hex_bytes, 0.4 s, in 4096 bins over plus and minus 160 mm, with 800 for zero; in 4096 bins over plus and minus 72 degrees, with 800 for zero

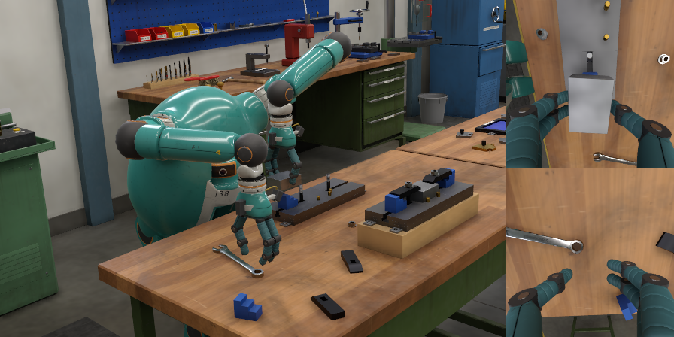R -25 590 1336, -1 100 0, 70 1 -71, 49, tips 0 -34 145, 12 33 146, -12 33 146. L 58 545 1739, 0 100 0, 66 0 -75, 50, tips 0 34 145, 12 -34 146, -12 -34 146. Base. Camera 665, -1 28 96, 100 5 0

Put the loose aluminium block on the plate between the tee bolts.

8008008008008008009A5800800800800800800800800800D077AD8048057FE79BB7C800800800800800800800800800800800800
